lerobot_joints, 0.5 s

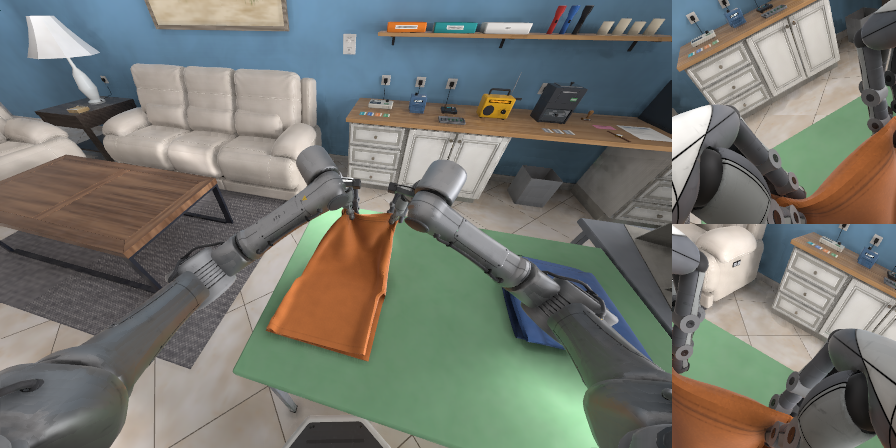R joints 39 41 -34 123 32 -95 72, 637 -179 189, 4 22 -97, 98 -18 0, 0, tips 17 42 134, 27 55 136, 7 57 136, -11 52 131. L joints 54 17 -42 101 36 -85 50, 666 -64 189, -8 -21 -97, -93 37 0, 4, tips 16 -34 135, 26 -53 135, 9 -55 136, -11 -52 131. Torso joints 712. Base. Camera 139 -3 636, 73 -1 -69, -2 -100 0
{"right_j1.pos": 38.9, "right_j2.pos": 41.0, "right_j3.pos": -33.8, "right_j4.pos": 123.1, "right_j5.pos": 32.0, "right_j6.pos": -94.7, "right_j7.pos": 71.9, "right_grip.pos": 0, "right_thumb_x.pos": 17.1, "right_thumb_y.pos": 41.8, "right_thumb_z.pos": 134.3, "right_index_x.pos": 26.8, "right_index_y.pos": 55.3, "right_index_z.pos": 136.1, "right_middle_x.pos": 7.2, "right_middle_y.pos": 57.0, "right_middle_z.pos": 136.3, "right_ring_x.pos": -11.5, "right_ring_y.pos": 51.6, "right_ring_z.pos": 131.3, "left_j1.pos": 53.7, "left_j2.pos": 17.5, "left_j3.pos": -42.0, "left_j4.pos": 101.4, "left_j5.pos": 36.2, "left_j6.pos": -84.7, "left_j7.pos": 50.0, "left_grip.pos": 4, "left_thumb_x.pos": 15.7, "left_thumb_y.pos": -34.0, "left_thumb_z.pos": 135.1, "left_index_x.pos": 25.6, "left_index_y.pos": -53.0, "left_index_z.pos": 135.3, "left_middle_x.pos": 9.3, "left_middle_y.pos": -54.7, "left_middle_z.pos": 136.3, "left_ring_x.pos": -11.1, "left_ring_y.pos": -52.2, "left_ring_z.pos": 131.1, "t1.pos": 712.3, "forward.pos": 0.0, "left.pos": 0.0, "turn_left.pos": 0.0}

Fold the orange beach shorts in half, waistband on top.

{"right_j1.pos": 39.0, "right_j2.pos": 41.1, "right_j3.pos": -33.2, "right_j4.pos": 127.5, "right_j5.pos": 33.0, "right_j6.pos": -98.9, "right_j7.pos": 73.9, "right_grip.pos": 0, "right_thumb_x.pos": 22.2, "right_thumb_y.pos": 79.4, "right_thumb_z.pos": 115.1, "right_index_x.pos": 18.8, "right_index_y.pos": 31.6, "right_index_z.pos": 124.7, "right_middle_x.pos": 5.4, "right_middle_y.pos": 43.4, "right_middle_z.pos": 129.2, "right_ring_x.pos": -11.5, "right_ring_y.pos": 52.3, "right_ring_z.pos": 131.3, "left_j1.pos": 52.8, "left_j2.pos": 18.4, "left_j3.pos": -41.4, "left_j4.pos": 107.0, "left_j5.pos": 36.5, "left_j6.pos": -88.5, "left_j7.pos": 52.1, "left_grip.pos": 0, "left_thumb_x.pos": 21.7, "left_thumb_y.pos": -77.0, "left_thumb_z.pos": 115.1, "left_index_x.pos": 18.8, "left_index_y.pos": -31.0, "left_index_z.pos": 124.3, "left_middle_x.pos": 5.6, "left_middle_y.pos": -41.1, "left_middle_z.pos": 129.2, "left_ring_x.pos": -11.1, "left_ring_y.pos": -51.8, "left_ring_z.pos": 131.3, "t1.pos": 712.4, "forward.pos": -0.1, "left.pos": 0.0, "turn_left.pos": 0.0}
